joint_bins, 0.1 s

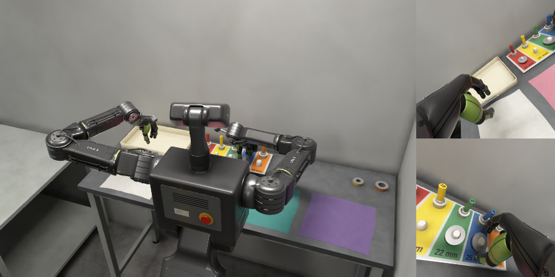R joints 83 13 -91 94 -133 92 -84, 520 7 49, -1 1 -100, 97 -26 -1, 51, tips 15 14 124, 24 80 125, 6 80 125, -10 40 66, -22 39 59. L joints 47 104 -40 128 83 -58 33, 378 396 161, 0 0 -100, -100 1 0, 29, tips 15 -25 125, 24 -68 125, 6 -69 126, -10 -40 66, -21 -39 60. Torso joints 389. Base. Camera -885 -416 1172, 76 32 -57, 36 -93 -5

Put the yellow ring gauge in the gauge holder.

131 134 130 135 131 131 128 136 128 128 128 128 128 128 128 128 128 128 128 128 128 128 128 128 128 128 128 128 128 128 77 128 128 128 128 128 128 128 128 128 128 128 128 128 128 128 128 128 128 128
